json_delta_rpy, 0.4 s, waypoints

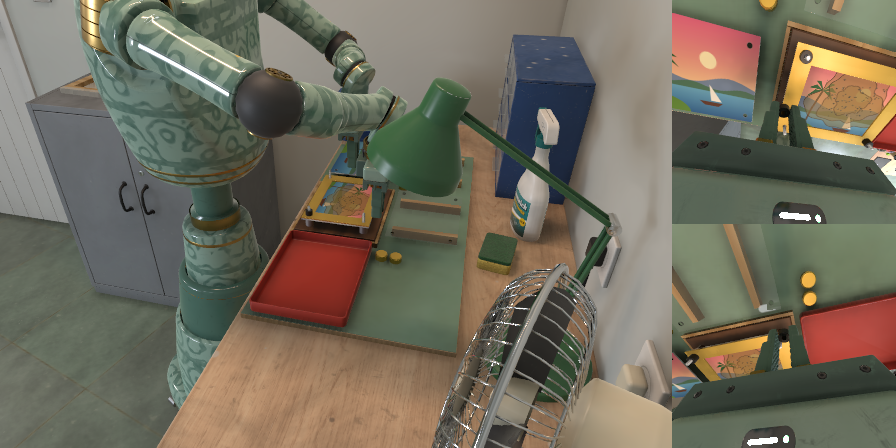R 432 -93 980, -2 0 -100, 1 -100 -1, 15. L 333 106 981, 0 -1 -100, 0 -100 1, 15. Base. Camera 584 -968 1534, -22 80 -56, 97 26 -1

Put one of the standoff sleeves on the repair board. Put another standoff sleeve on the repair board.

{"right": {"position": {"x": 92.0, "y": -43.6, "z": -11.2}, "rotation": {"roll": 0.2, "pitch": -0.4, "yaw": 0.0}, "grip": 0.09}, "left": {"position": {"x": 155.2, "y": 37.4, "z": 0.4}, "rotation": {"roll": 0.0, "pitch": -0.4, "yaw": 0.0}, "grip": 0.08}, "base": {"forward": -0.1, "left": 0.0, "turn_left": 0.0}}
